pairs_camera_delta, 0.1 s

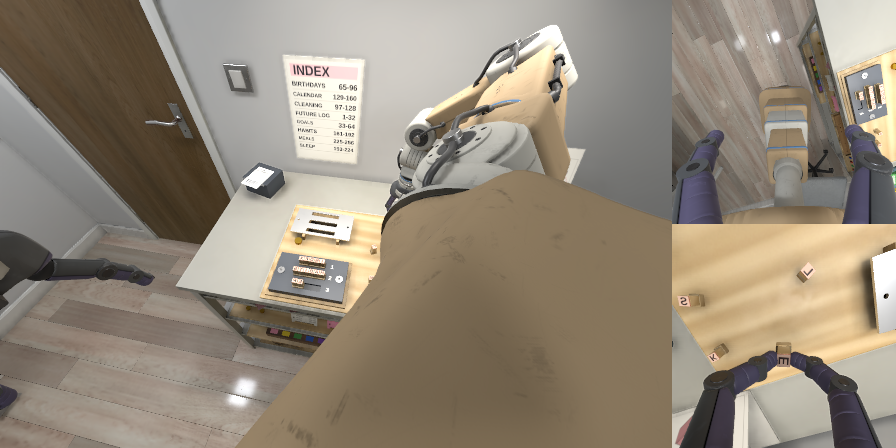R 200 -18 784, 0 64 77, -84 -42 35, 9, tips 0 -13 145, 0 12 146. L -290 119 277, 0 64 77, 50 -66 56, 126, tips 0 75 146, 0 -74 147. Base. Head -60 50. Camera 698, 0 -64 -77

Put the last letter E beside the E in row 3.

R: position x=-53 y=+26 z=-28 rotation rx=-0.6 ry=-13.7 rz=-16.4 grip=-9 thumb thumb_x=+0 thumb_y=+11 thumb_z=-5 index index_x=+0 index_y=-18 index_z=-8 | L: position x=+0 y=-1 z=+1 | base forward=+0 left=+0 turn_left=+0.0 | head pan=+0.1 tilt=+0.0
